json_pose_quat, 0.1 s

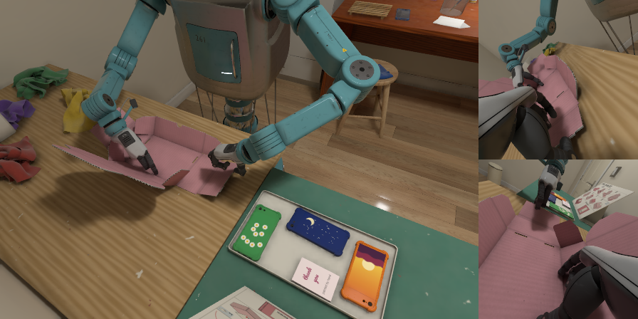R 537 -18 16, -15 6 -99, 42 91 -1, 50, tips 13 1 124, 15 89 124, 6 43 74. L 461 225 28, 2 -14 -99, -9 99 -14, 25, tips 19 -19 106, 17 -74 108, 7 -43 74. Base. Camera 879 545 664, -56 -36 -75, -48 87 -6
{"right": {"position": [0.537, -0.018, 0.016], "rotation": [0.079, -0.214, -0.974, -0.013], "gripper": 0.050, "thumb": [0.013, 0.001, 0.124], "index": [0.015, 0.089, 0.124], "middle": [0.006, 0.043, 0.074]}, "left": {"position": [0.461, 0.225, 0.028], "rotation": [0.006, -0.043, 0.996, -0.072], "gripper": 0.025, "thumb": [0.019, -0.019, 0.106], "index": [0.017, -0.074, 0.108], "middle": [0.007, -0.043, 0.074]}, "base": [0.000, 0.000, 0.000]}

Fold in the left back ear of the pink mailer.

{"right": {"position": [0.534, -0.021, -0.003], "rotation": [0.085, -0.212, -0.973, -0.018], "gripper": 0.035, "thumb": [0.014, 0.009, 0.125], "index": [0.016, 0.094, 0.124], "middle": [0.006, 0.043, 0.075]}, "left": {"position": [0.462, 0.208, 0.042], "rotation": [0.005, -0.039, 0.995, -0.096], "gripper": 0.019, "thumb": [0.017, -0.024, 0.103]}}
